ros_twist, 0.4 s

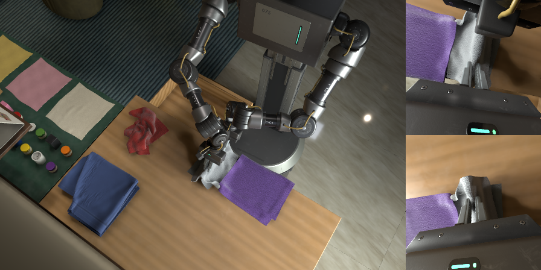R 612 -58 901, 37 -2 -93, -7 -100 0, 10. L 498 -49 900, 53 -4 -85, -7 -100 0, 9. Base. Camera 1167 274 2482, -39 -24 -89, -49 87 -3

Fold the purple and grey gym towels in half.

right_twist: {linear: {x: -0.014, y: 0.075, z: 0.066}, angular: {x: 0.00, y: 0.00, z: 0.00}}
right_gripper: {position: 0.006}
left_twist: {linear: {x: -0.013, y: 0.069, z: 0.066}, angular: {x: -0.01, y: 0.01, z: -0.01}}
left_gripper: {position: 0.005}
cmd_vel: {linear: {x: 0.000, y: 0.000}, angular: {z: 0.000}}
